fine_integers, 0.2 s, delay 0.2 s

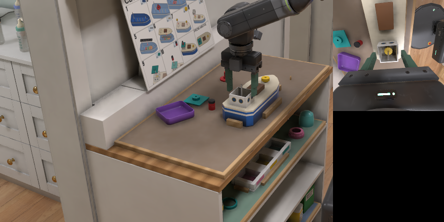R 466 -112 119, 0 0 -100, -99 14 0, 70. Base. Camera -49 1303 857, 43 -77 -47, -89 -44 -8
46557,-11202,11877,-20627,23691,-24,6984,0,0,0

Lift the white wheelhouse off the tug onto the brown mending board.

46563,-11195,10466,-20624,23689,-23,6984,3,6,1
